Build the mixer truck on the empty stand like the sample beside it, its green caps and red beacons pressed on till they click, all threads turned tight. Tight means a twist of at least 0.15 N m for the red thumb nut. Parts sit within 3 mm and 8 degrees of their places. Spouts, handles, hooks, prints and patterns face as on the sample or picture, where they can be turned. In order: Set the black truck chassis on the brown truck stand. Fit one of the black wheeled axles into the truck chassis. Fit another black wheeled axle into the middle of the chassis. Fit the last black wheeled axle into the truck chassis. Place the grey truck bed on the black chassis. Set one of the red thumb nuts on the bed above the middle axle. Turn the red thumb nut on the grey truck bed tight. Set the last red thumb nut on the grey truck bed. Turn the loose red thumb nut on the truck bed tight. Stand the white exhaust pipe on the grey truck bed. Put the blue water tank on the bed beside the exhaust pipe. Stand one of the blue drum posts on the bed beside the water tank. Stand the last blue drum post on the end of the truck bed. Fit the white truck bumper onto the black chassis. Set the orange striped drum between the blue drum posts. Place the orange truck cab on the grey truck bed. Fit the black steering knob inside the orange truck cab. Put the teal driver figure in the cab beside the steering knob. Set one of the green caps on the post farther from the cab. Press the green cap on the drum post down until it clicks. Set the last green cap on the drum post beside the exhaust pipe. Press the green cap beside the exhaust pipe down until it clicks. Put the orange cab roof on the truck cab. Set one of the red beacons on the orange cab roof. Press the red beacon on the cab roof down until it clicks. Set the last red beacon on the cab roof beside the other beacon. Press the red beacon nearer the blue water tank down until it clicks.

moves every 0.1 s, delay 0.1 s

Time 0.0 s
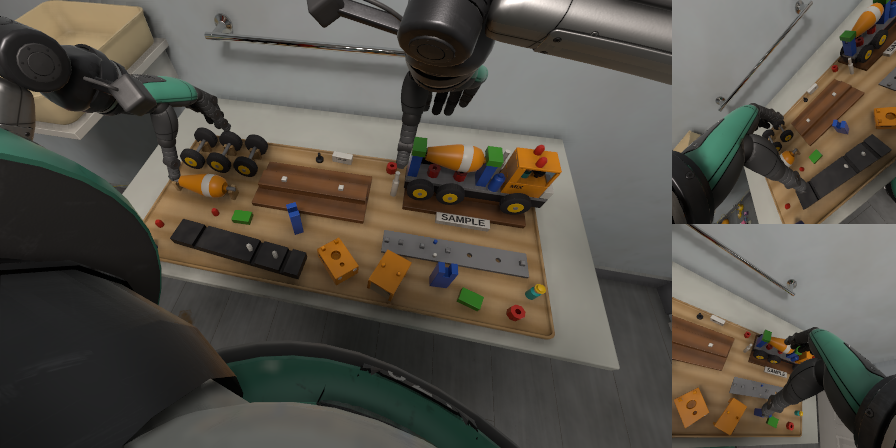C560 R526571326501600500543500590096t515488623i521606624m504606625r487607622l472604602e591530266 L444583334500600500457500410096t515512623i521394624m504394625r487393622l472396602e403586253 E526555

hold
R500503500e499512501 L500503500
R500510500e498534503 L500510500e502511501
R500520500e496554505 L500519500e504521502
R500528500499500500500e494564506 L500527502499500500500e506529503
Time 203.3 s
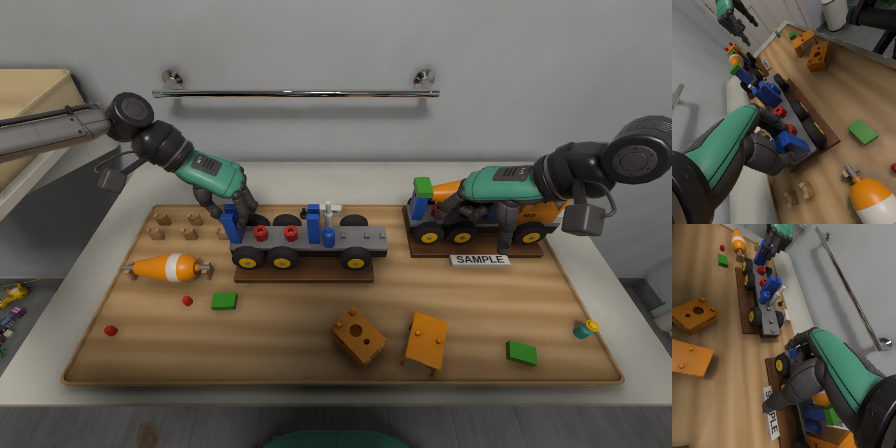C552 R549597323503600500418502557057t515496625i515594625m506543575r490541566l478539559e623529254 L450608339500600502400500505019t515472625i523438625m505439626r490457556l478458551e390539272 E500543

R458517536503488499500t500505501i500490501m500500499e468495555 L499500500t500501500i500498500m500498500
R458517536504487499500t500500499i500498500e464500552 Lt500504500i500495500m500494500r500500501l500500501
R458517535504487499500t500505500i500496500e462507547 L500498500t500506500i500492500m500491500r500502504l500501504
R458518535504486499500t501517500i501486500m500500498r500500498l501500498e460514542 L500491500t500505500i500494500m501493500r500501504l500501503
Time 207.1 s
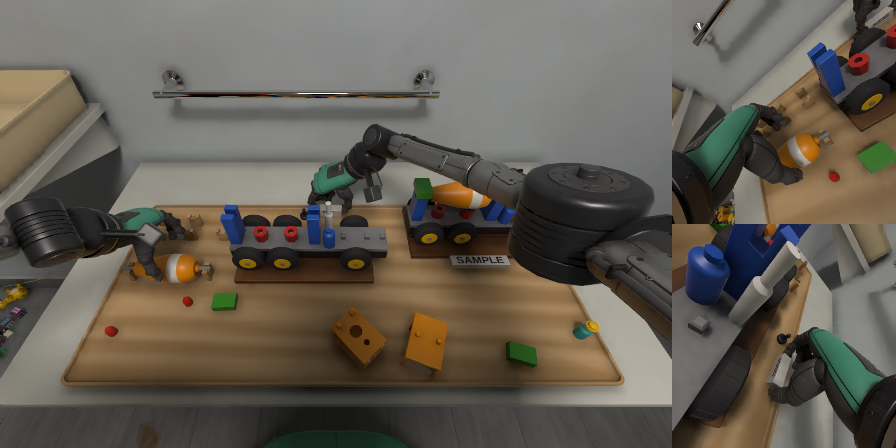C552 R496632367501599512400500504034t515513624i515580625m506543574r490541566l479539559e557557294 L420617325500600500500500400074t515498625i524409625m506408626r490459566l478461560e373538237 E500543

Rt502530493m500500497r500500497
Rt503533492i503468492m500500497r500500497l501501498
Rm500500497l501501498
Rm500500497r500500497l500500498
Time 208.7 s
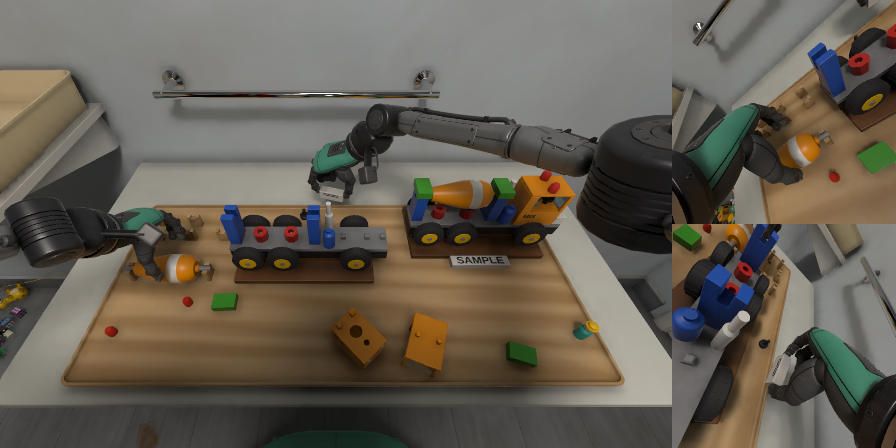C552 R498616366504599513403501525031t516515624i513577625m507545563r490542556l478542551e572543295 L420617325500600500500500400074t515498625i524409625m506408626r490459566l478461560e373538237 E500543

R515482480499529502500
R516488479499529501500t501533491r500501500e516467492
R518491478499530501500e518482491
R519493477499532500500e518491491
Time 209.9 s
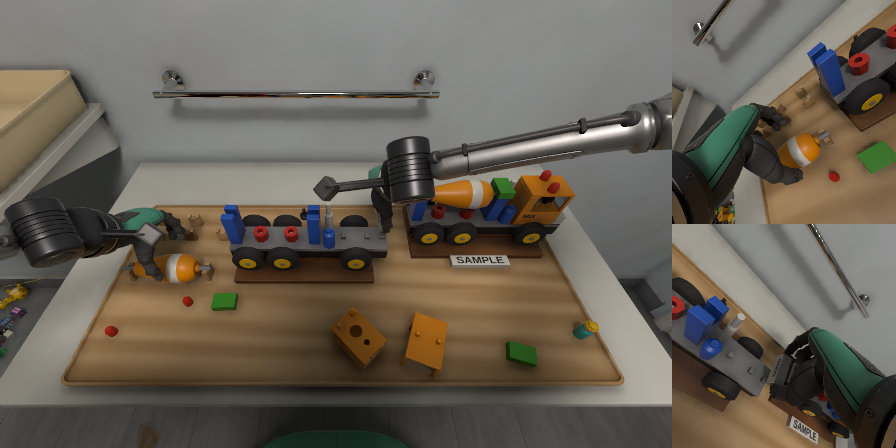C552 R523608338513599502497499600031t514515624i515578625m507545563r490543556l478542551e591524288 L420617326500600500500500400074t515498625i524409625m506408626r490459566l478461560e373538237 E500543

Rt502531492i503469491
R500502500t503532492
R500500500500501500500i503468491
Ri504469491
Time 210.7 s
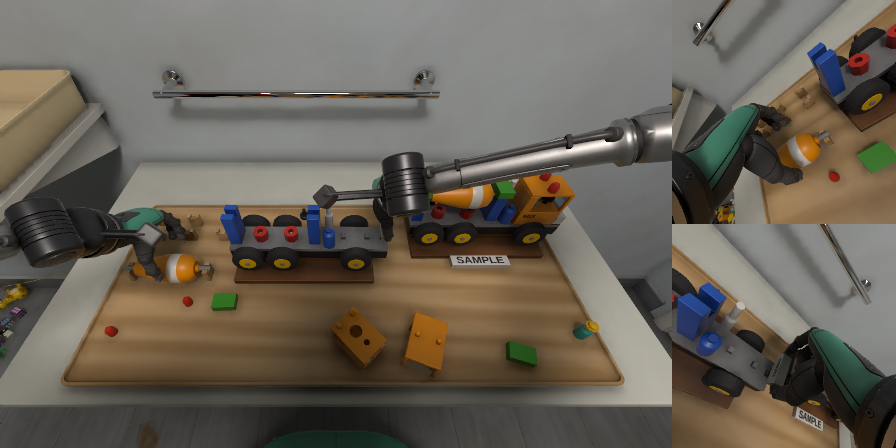C552 R524611338514599501500499600031t514515624i515578625m507545563r490543556l478542551e590525289 L420617325500600500500500400074t515498625i524409625m506408626r490459566l478461560e373538237 E500543

R499505497500498499500t503531492i502469491
R499505498t503532492
R499506499i503468491e496500502
R499506500t504531492i505470492
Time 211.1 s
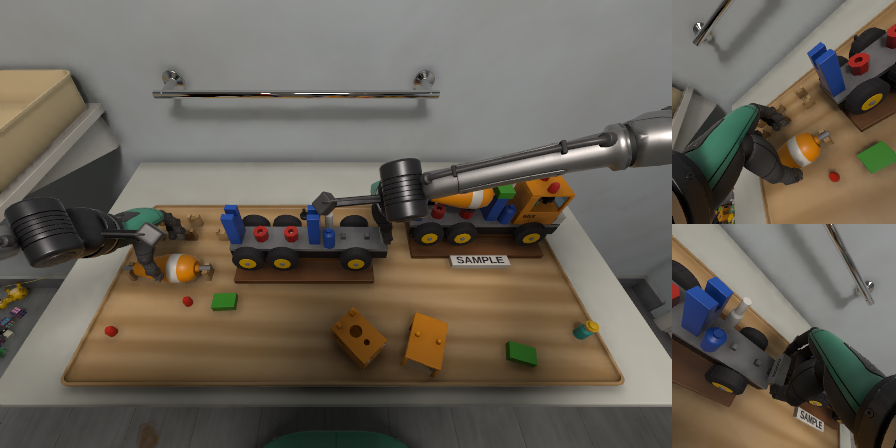C552 R523613337515599501498499600031t514515624i513578625m507545563r490543556l478542551e589526289 L420617325500600500500500400074t515498625i524409625m506408626r490459566l478461560e373538237 E500543

R500505500t503530493i505471493
R500506499t503529493i505472493
R501507500t503530492i503471492
R500507500t503532492i503469491
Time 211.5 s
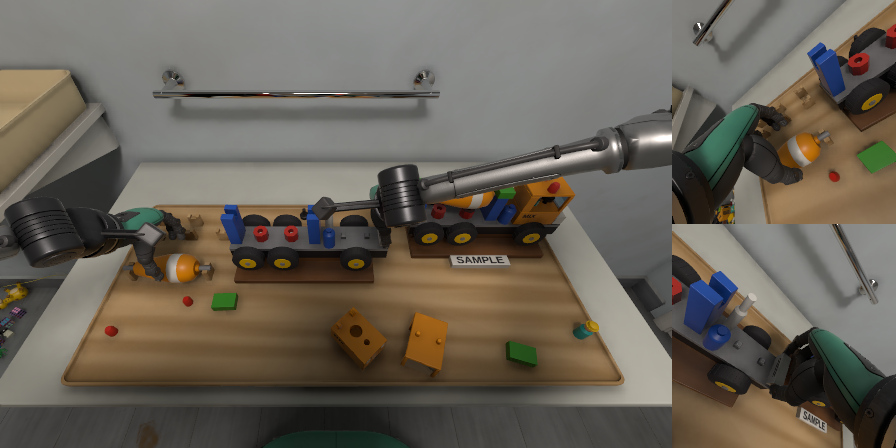C552 R523615337515599501498499600031t514515624i516578625m507545563r490543556l478542551e589527290 L420617326500600500500500400074t515498625i524409625m506408626r490459566l478461560e373538237 E500543

R501507500 L500500500
R501508500t504533492
R501508500
R500500500
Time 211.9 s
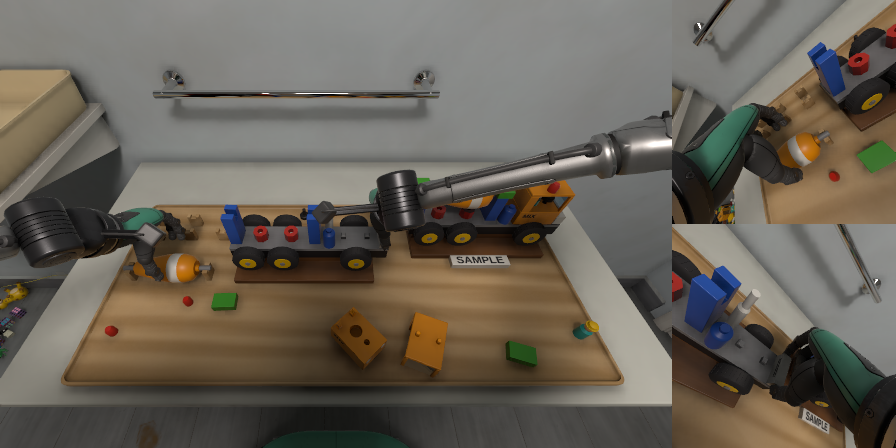C552 R523616337515599501498499600031t514515624i515577625m507545563r490543556l478542551e588528290 L420617325500600500500500400074t515498625i524409625m506408626r490459566l478461560e373538237 E500543

hold
hold
hold
hold
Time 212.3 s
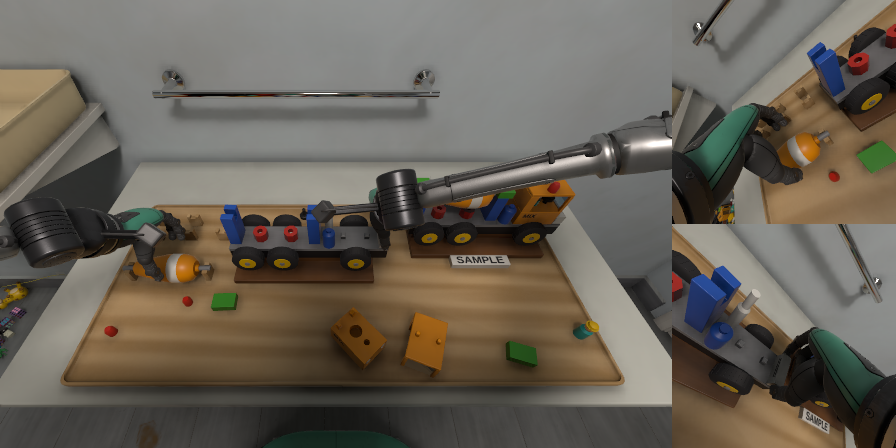C552 R523616337515599501498500600031t514515624i515577625m507545563r490543556l478542551e588528290 L420617325500600500500500400074t515498625i524409625m506408626r490459566l478461560e373538237 E500543

hold
R501501500
R501503500t504535491i504467491
R501506500t505536490i504467490
R501508500
R501509500
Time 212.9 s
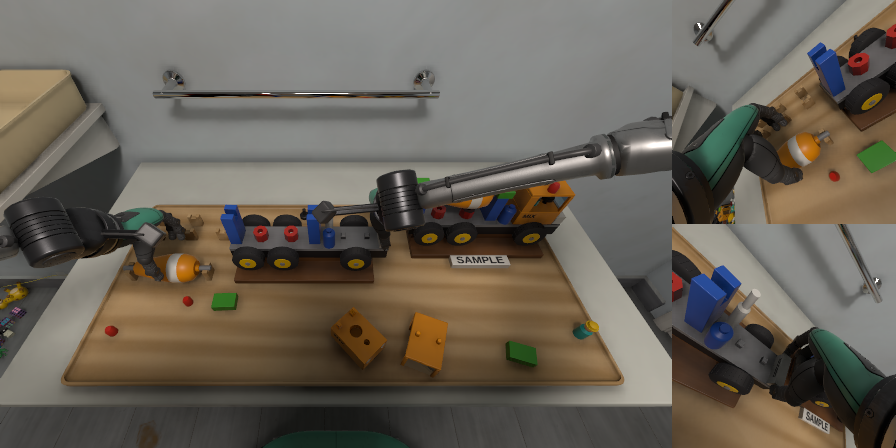C552 R523617337515599501498499600031t514515624i515577625m507545563r490543556l478542551e588528290 L420617326500600500500500400074t515498625i524409625m506408626r490459566l478461560e373538237 E500543

hold
hold
hold
R502504499t503519497i503483497 L499508502
R502501499t500501500i500500501 L498516502500499500500
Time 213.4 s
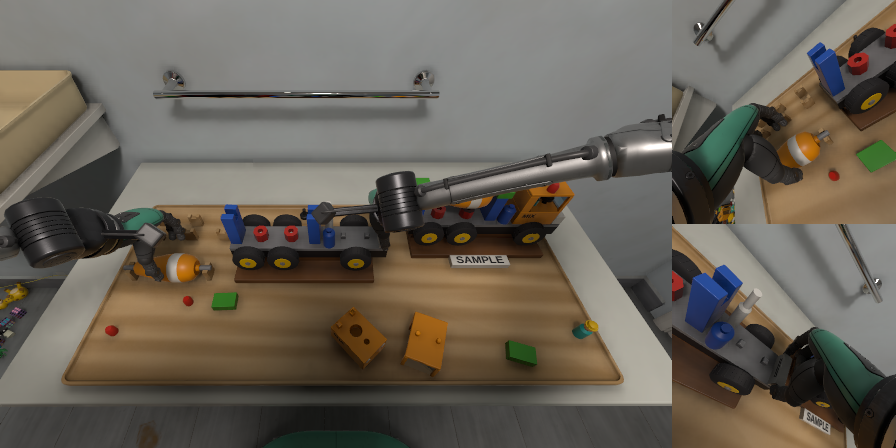C552 R523617337515599501498499600031t513515624i514577625m507545563r490543556l478542551e588529291 L420617326500600500500500400074t515498625i524409625m506408626r490459566l478461560e373538237 E500543

R501501500t500499500i500501500 L499522501
Rt499498500i499501500 L500522500t500498500i500503500m500502500
Rt500498500i500501500 L500518500t500493500i500509500m500508500
Rt500498500i500502500 L500513500t500489500i500512500m500512500
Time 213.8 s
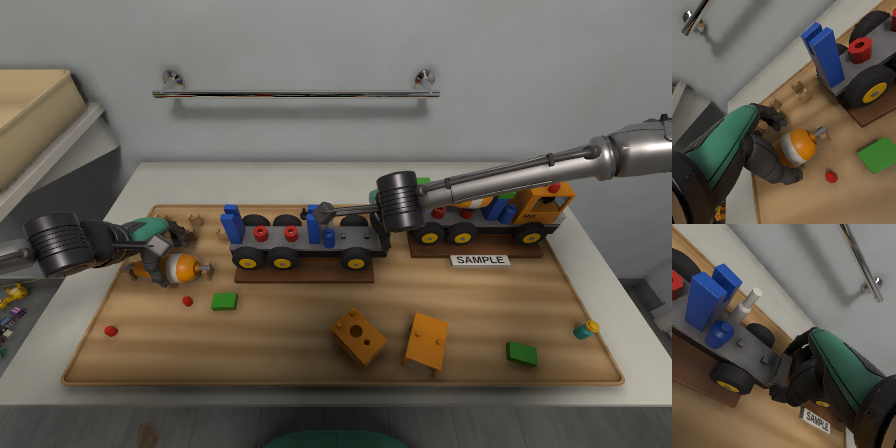C552 R523617337515599501498500600035t514513624i514580625m507545563r490543556l478542551e589528290 L419626325500600500501500400072t515497625i524410625m506409626r490459566l478461560e374540240 E500543

Rt501492500i501508500m500499504r500499502l500499501 L500506500t500489500i500512500m500512500
R500498500t501493500m500500506r500498506l501498505 Lt500490500i500505500m500505500
R500490500t501495500i501505500m500500507r500499505l500499504 Lt500502500i500499500m500505500
R501482499500499500500t501499500m500500506r500499503l500499503 Lt501487498i499507499m500507498r500500499l500499499
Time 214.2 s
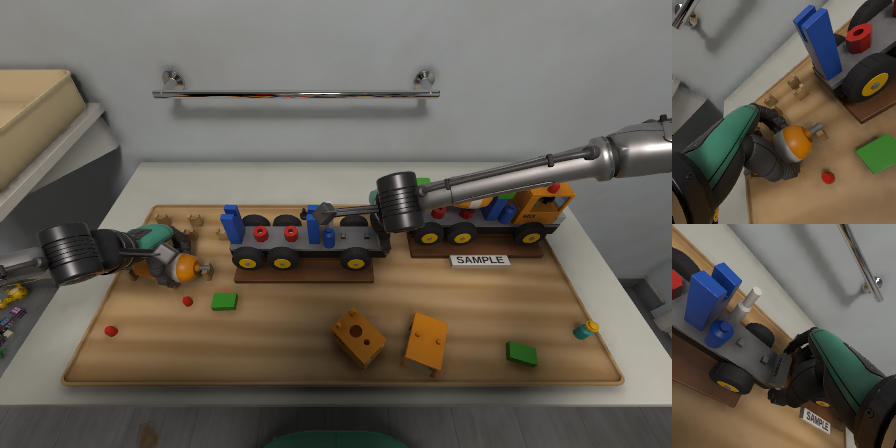C552 R523617337515599501498499600044t514506624i515587625m507544568r490541560l478540554e589528290 L419628326500600500501500400053t515488625i524421626m506420626r490459566l478461560e374540241 E500543

R508475495500494501500m499499505r500500502l500500502e518484488 Lt502471494i499516497m500515495r500500497l501500497
R515474490499489502500t500499500i500502500r500500502e528481480 Lt503457488i498522496m500520493
R522477488499485502500m500500502r500500502l501500502 Lr500500497l501499497
R524483486499482503500r500500502 Lt504457486i498523495m499522493r500500497l501499497
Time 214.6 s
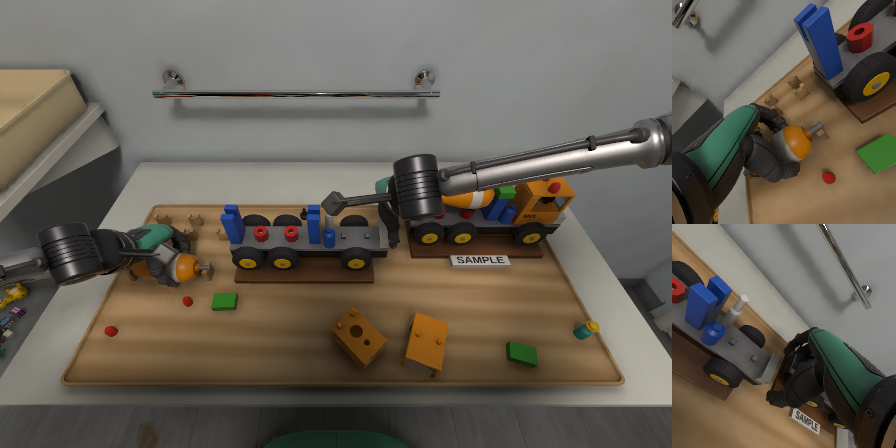C552 R527607334513599502488500599046t515505624i515588625m506543573r490541563l478540557e599522283 L419628326500600500501500400049t515487624i524422625m506422625r490460564l479461557e374540241 E500543

R524488485499481503500r500500502l500500502e540501464
R522489486498481503500e537509463 Lt504459488i498522495m499521494r500500497l500500498
R521490487498482502500r500500501l500500501e533514463 Lt503464490i498520496m500519494r500500497l500500498
R522491487498482503500r500499501e530514461 Lt502470493i499516497m500516496l500500498
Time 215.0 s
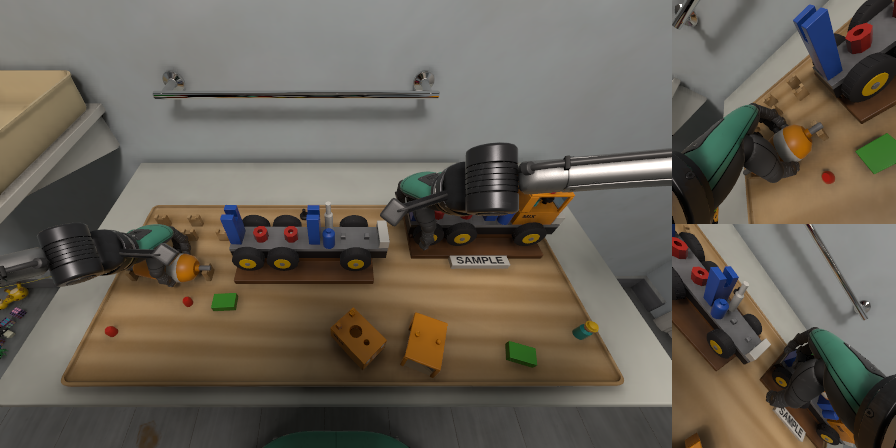C552 R535603329509600503466500594047t515505624i515589625m506544574r490541565l478540559e611522272 L419628326500600500501500400049t515486624i524422625m506422625r490460561l479460554e374541241 E500543

R522492487498482502500e526510462 Lt502477496i499513498m500512497r500499497l500499498
R522491487498481502500e521509464 Lt501482498i499510499m499510498
R523491487498481502500e517511465 Lt501486498i499508499m499508498l500499499
R524490487498482502500 Lt501486498r500499499l500499499
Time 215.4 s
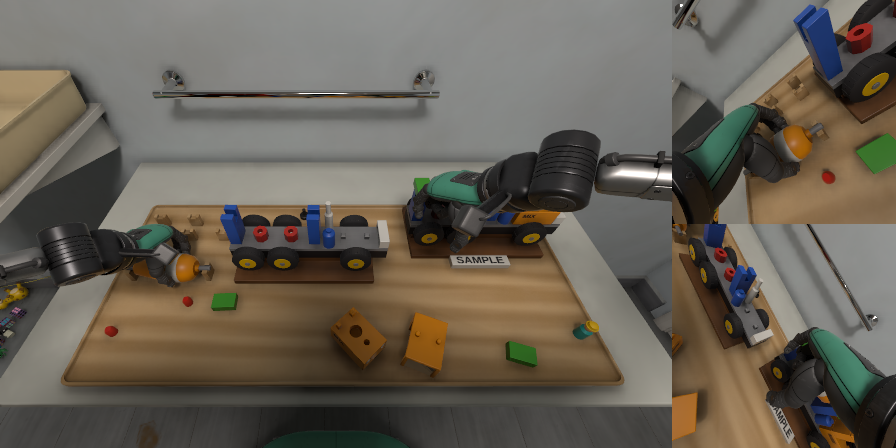C552 R544598323504600502440501580047t515505624i515589625m507544574r490540566l478540559e623528253 L419628326500600500501500400050t515488625i524422625m506422626r490459557l479459552e374540241 E500543

R523491487498484502500 Lt502478497i499511499m500510498
R521492487498486501500 Lt503466493i499516497m500516496r499499500
R518493489498489501500 Lt504456487i498522495m500521493
R513494492499492500500 Lr499499499
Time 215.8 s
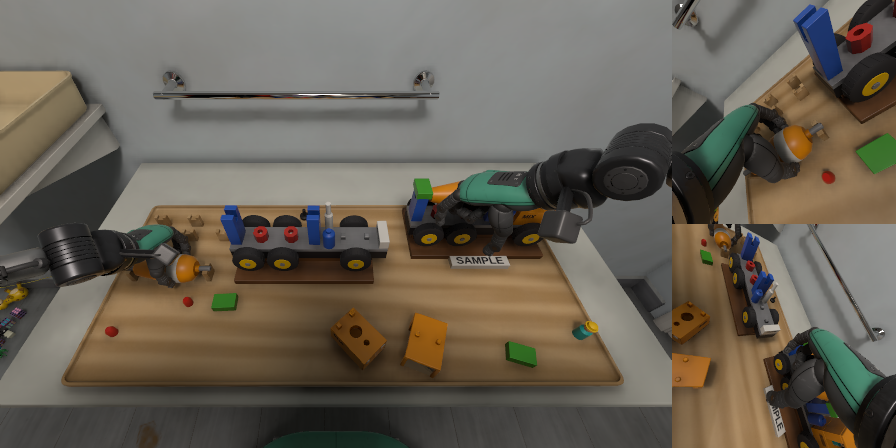C552 R553595318502600500424501566047t515505624i515589625m507544574r490540566l478540559e627532242 L419629326500600500501500400050t515487624i524423626m506423626r490458557l478458551e374541241 E500543

R507497496499495500500 Li498523494m499522492r500499499
Lt504459488i498522495m499521493
Lt503464491i498519496m499519495
R500500500 Lt503470494i498516497m499515496
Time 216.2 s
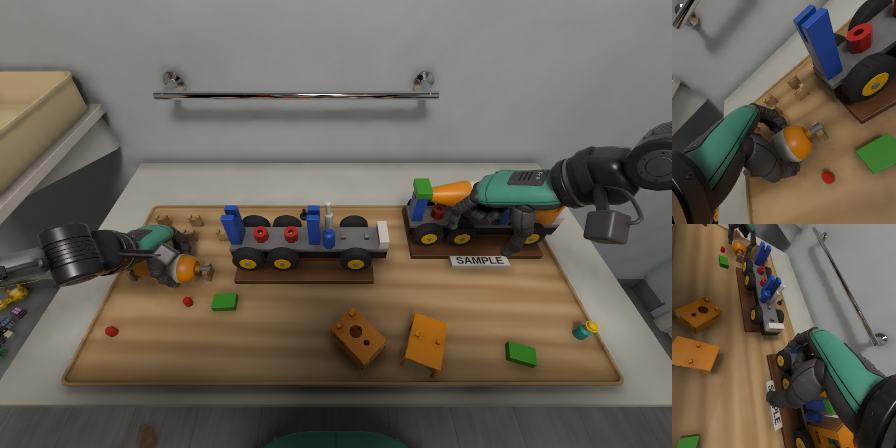C552 R555594317501600500421501561047t515505624i515589625m507544574r490540566l478540559e627532240 L419629326500600500501500400049t515487625i524423625m507423625r490457556l478458551e374541241 E500543

Lt502477496i498512498m499512497
L500494499t501485498i499509499m499508498
L500485499t501487498i499507499m500507498
L500470500t501485498i500508499m500508498
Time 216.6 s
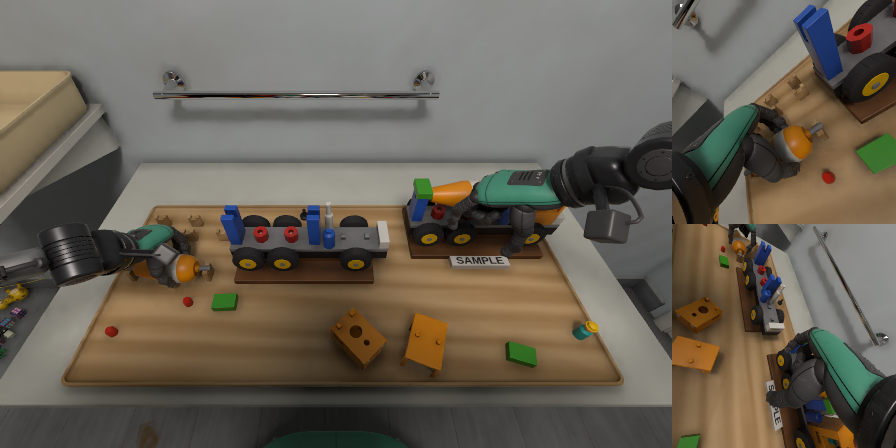C552 R555594317501600499421501561047t515505624i515589625m507544574r490540566l478540559e627532240 L419627326500600500501500400050t515488624i524423626m506423626r490457556l478458551e374540240 E500543

L500455500t502475496i499512498m500511497
L502445501t503463491i499518496m499517495r500500501l500500501
L506442501t504455486i498523495m499522493
L516446504499500500500t504455486r500499500
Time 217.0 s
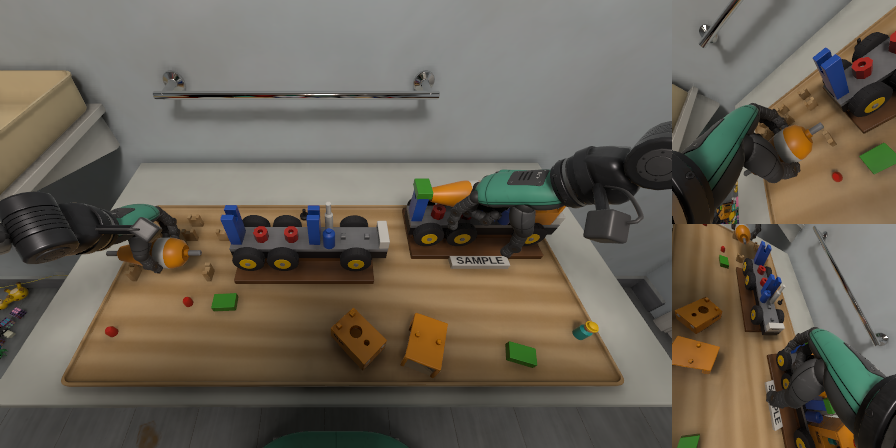C552 R555594317501600499421501561047t515505624i515589625m507544574r490540566l478540559e627532240 L420609326500600501501501400049t516488624i524423625m506423626r490457557l478458551e373537234 E500543

L529454507t504456487m500521493r500500499
L542466510t503460489i498521495m500519494l500500499
L551480511t502467492i498517496m500516495r500500499e512496545
L556490512t501475496i498513498m499512497e518495552
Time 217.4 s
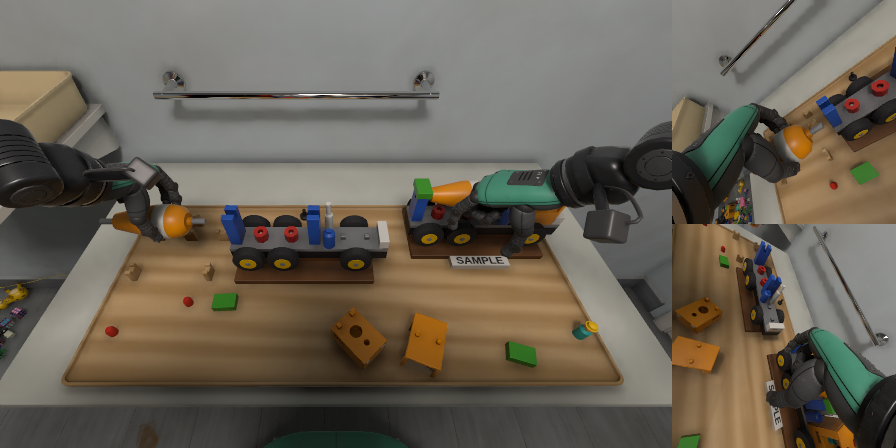C552 R555594317501600499421501561047t515505624i515589625m507544574r490540566l478540559e628532241 L433592329500600500501500400049t516487624i524423626m507423626r490457556l478458551e375535245 E500543

L558496513t501481498i499510499m499509498e522495554
L559498513500501500500t501485498i499508499m500507498e528497554
L558501512t501487499i500506499m500506499e533499552
L554503512t501483498i499508499m500507499l501500500e535500546
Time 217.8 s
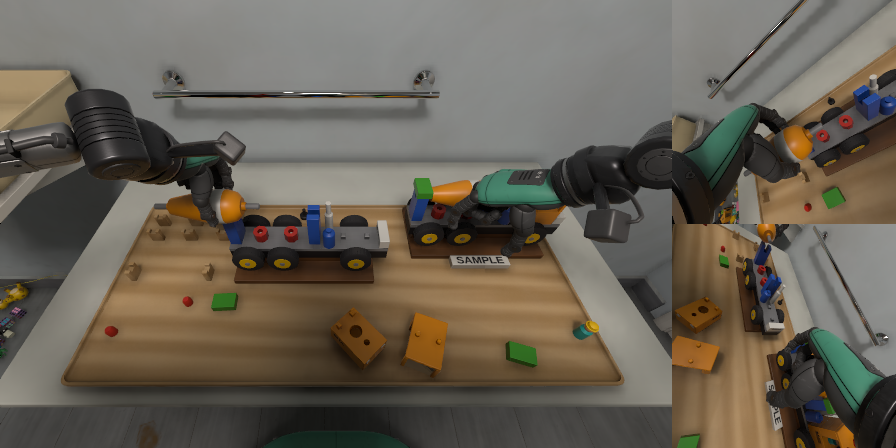C552 R555594317501600499421501561047t515505624i515589625m507544574r490540566l478540559e627532240 L456590334500600499501499400050t515488625i524423626m506423626r490457556l478458551e386533267 E500543

L548509510t502474496i499513498m500512497r500500501l501500501
L535515507t503461490i498519496m499518494
L518517503t504454485i498523494m499522492
L505514501t504456486
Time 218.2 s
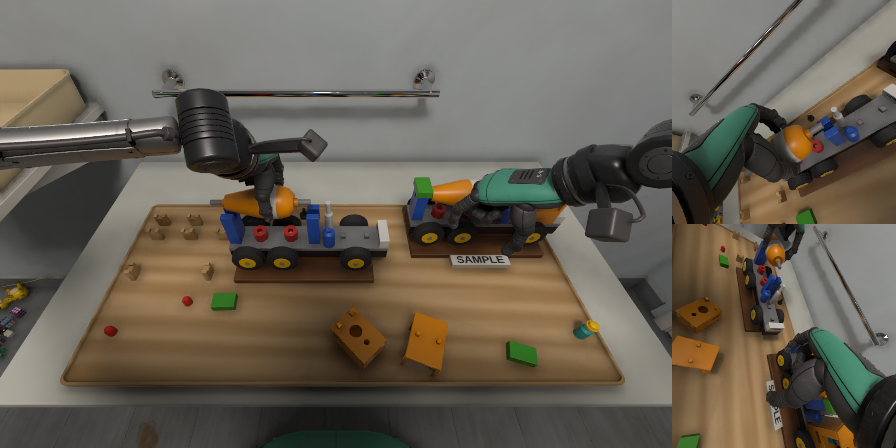C552 R555594317501600499421501561047t515505624i515589625m507544574r490540566l478540559e627532240 L473595338500600499500499400049t516487625i524423626m506423626r490457557l478458552e396535278 E500543

L500507500t503458488i498522495m500520493r500500499l500500499
Lt503462490i498520496m500519494
Lt502469493i498516497m500515496
Lt501477496i499512498m499511497
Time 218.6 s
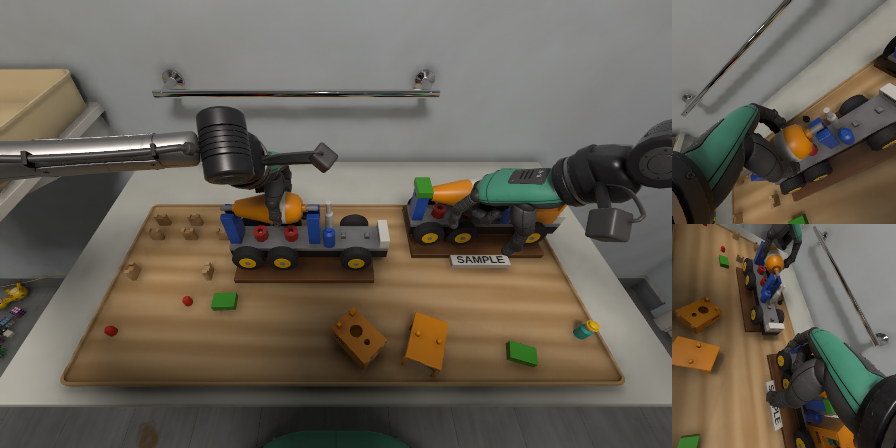C552 R555593317501600499421501561047t515505624i515589625m507544574r490540566l478540559e628532240 L474597338500600499501499400049t516487625i524423626m507423626r490457556l478458551e397536279 E500543

L500500500t500485498i499508499m499508498
L499502500t500488499i499507499m500506499
L499504501500499501500t500489499i499506499m500505499
L500505502t501481498i499509499m500508498r500500501l501500501
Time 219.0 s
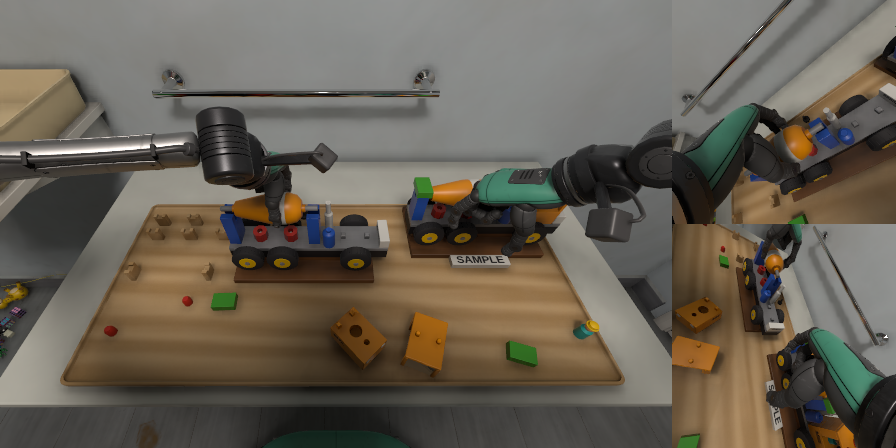C552 R555594317501600499421501561047t515505624i515589625m507544574r490540566l478540559e627532240 L474598338500600499500499400051t515489625i524423626m506423626r490457556l478458551e397536279 E500543

L501505502t502469494i499514497m500514496
L500506501t504456487i498521495m499520493
L499506500t504454485i498523494m499522492
L500506499t504455486r499500499
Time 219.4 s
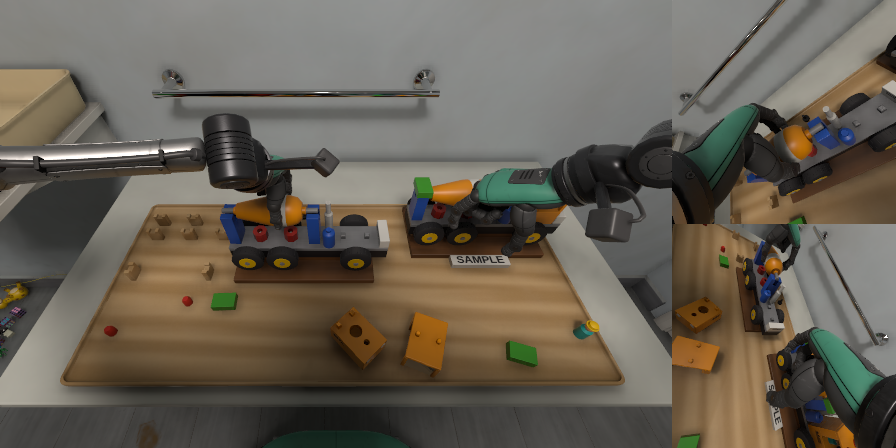C552 R555594317501600499421501561047t515505624i515589625m507544574r490540566l478540559e627532240 L474601339499600499501499400049t515487624i524423625m506423626r490457557l479458552e398538279 E500543

L500505500t504458488i498522495m500520494
L500505500t503465491i499518496m500517495l500500499
L500505500t502472494i499514497m500513496
L500505499t501480497i499510499m499510498
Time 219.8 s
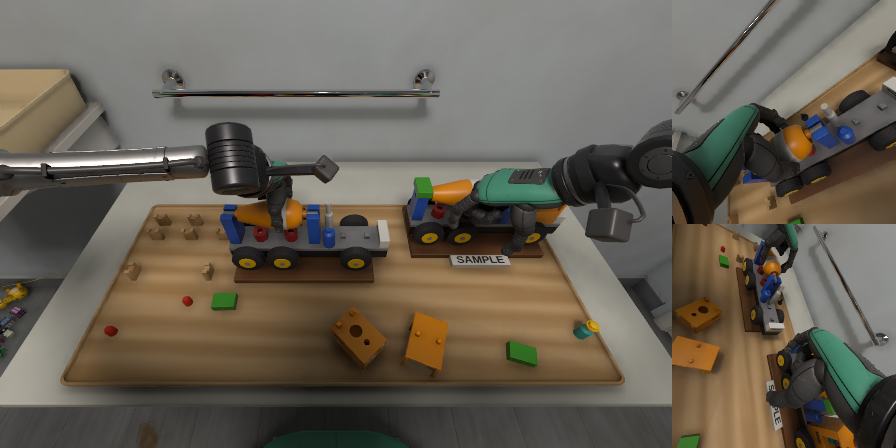C552 R555594317501600499421501561047t515505624i515589625m507544574r490540566l478540559e627532240 L473603339499600499501499400049t515487625i524423625m506423626r489457556l478458551e398539279 E500543

L500505499t501485498i499508499m499508498
L500504500t501487499i499507500m500506499
L500502500t501486498i499508499m500507498
Lt502477496i499511498m500511497l500500501
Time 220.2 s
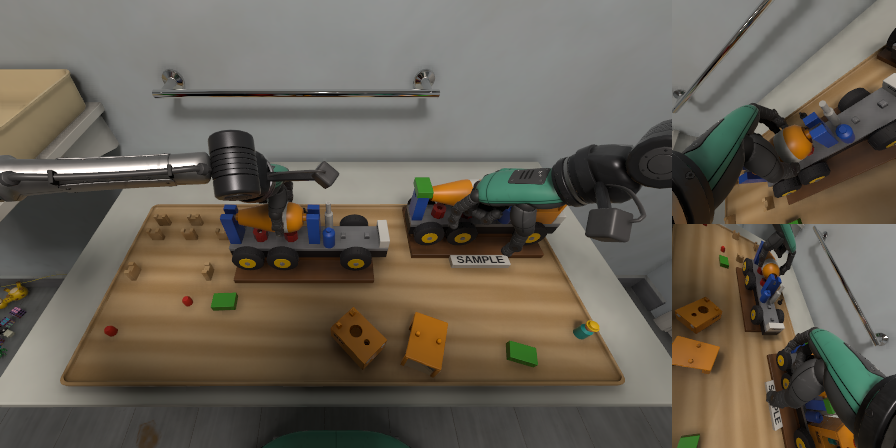C552 R555594317501600499421501561047t515505624i515589625m507544574r490540566l478540559e627532240 L474604339499600500501500400051t515489625i524423626m506423626r489457556l478458551e398539280 E500543

Lt503465492i499517496m500516495r500500501
Lt504455486i498523494m499521493
R501499500 Lt503463491i498518496m499517495r501500500
R506498501 Lt501486498i499507499m500507498r500500499
R513496503500499500500 Lt500501500i500499500m500499500
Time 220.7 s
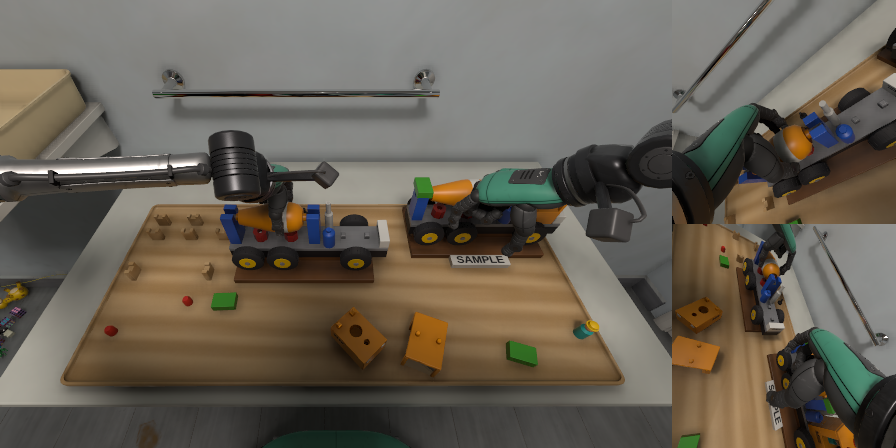C552 R556593317501600499421501561047t515505624i515589625m507544574r490540566l478540559e628532240 L474605339499600500501500400050t515488624i523423625m506423625r490457557l478458552e398540280 E500543

R524493506500496500500 Lt500502500i500498500m500499500
R532491508500495500500 Lt500502500i500498500m500498500
R534491509500495500500 Lt500502500i500498500m500498500
R531492508500495500500 Lt500504500i500494500m500494500r500500501
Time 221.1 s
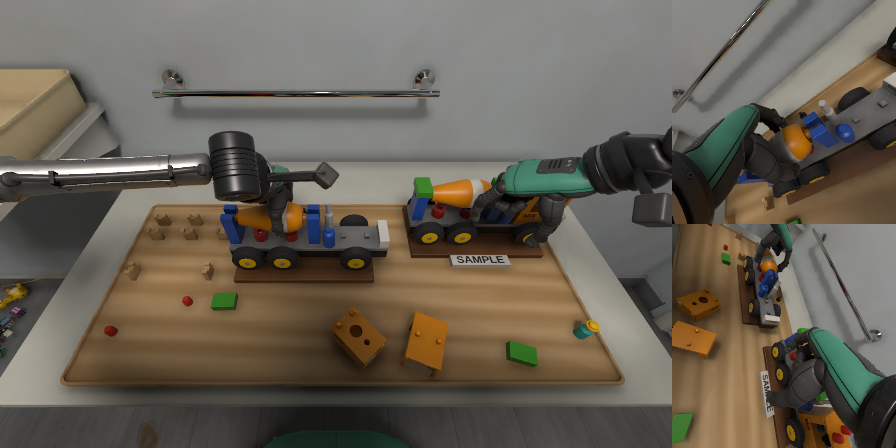C552 R567590320501600500417501556047t515505624i515589625m507544574r490540566l478540559e628533236 L473605339499600499501499400055t515491624i524421625m506421626r490457556l478458552e398540280 E500543

R524493506500496500500 L500499500t500507500i500491500m500490500r500501502l500500501
R518495504500497500500 L500498500t500504500m500492500r500502506l501502503
R509497502 L500490500t500501500r500501504l500501503e500492500
R503499501 L501481499l501502505
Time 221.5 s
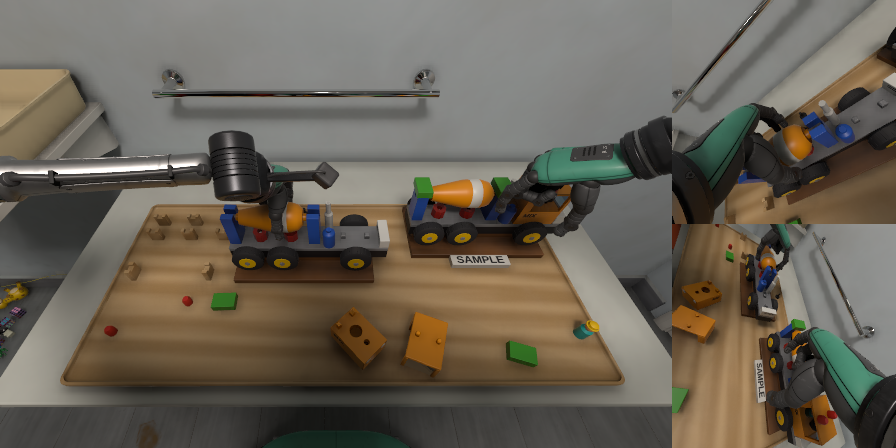C552 R575588322501600500415501552047t515505624i515589625m507544574r490540566l478540559e628533235 L474605339499600499501499400069t515496624i524412625m506412626r490459560l478460554e398540280 E500543

L506472491500503500500r500500502
L514471479500508501500t500502500i500498500m500498500l501501504
L523478467500513500500t500503500i500497500m500497500r500500502
L530491459499516500500r500500502
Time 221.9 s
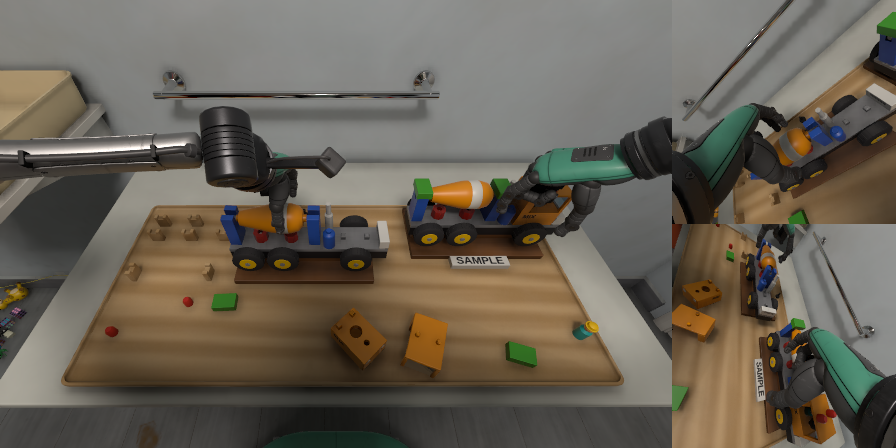C552 R575589322501600500415501552047t515505624i515589625m507544574r490540566l478540559e628533236 L479594332499600500492500400071t515496624i524410625m506410626r490459563l479461559e397535279 E500543

L533500454499519500500r500500502e506498505
L534503453500521500500r500500502e508498507
L534503453500522500500
L534504453499523500500r500501501
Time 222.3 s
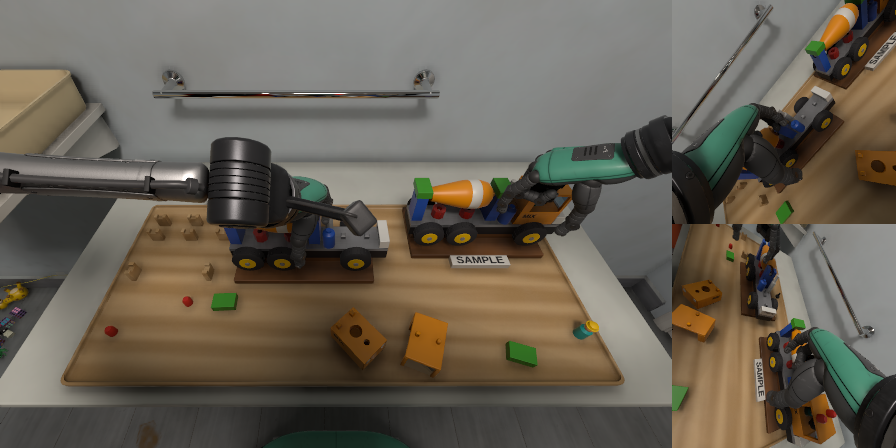C552 R575588322501600500415501552047t515505624i515589625m507544574r490540566l478540559e628533236 L491594316498600500468500405074t515498624i524409625m506409626r490459565l479461559e399534281 E500543

L534508454499523499500
L532516456499522499500
L527528463499520500500e518513511
L522538471499518500500
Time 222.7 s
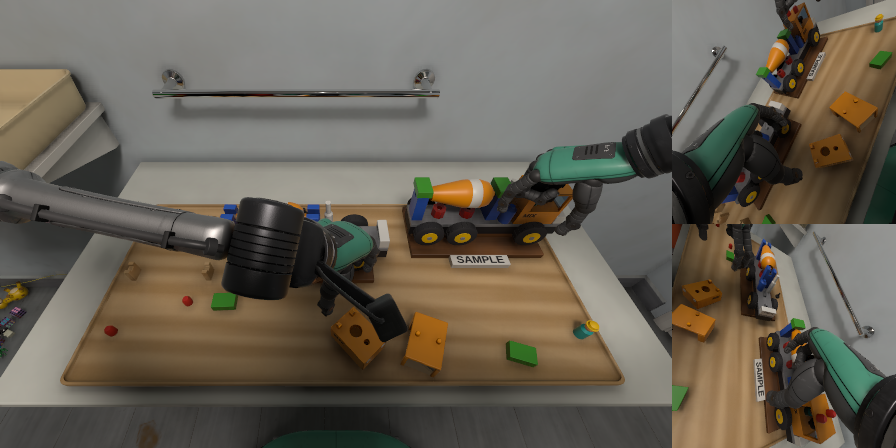C552 R575588322501600500415501552047t515505624i515589625m507544574r490540566l478540559e628533236 L506601296498600500438499422074t515498624i524409625m506409626r490460566l479461559e407539286 E500543

L513544482500514499500
L506544491500509499500
L501536498
L500525500e502512499
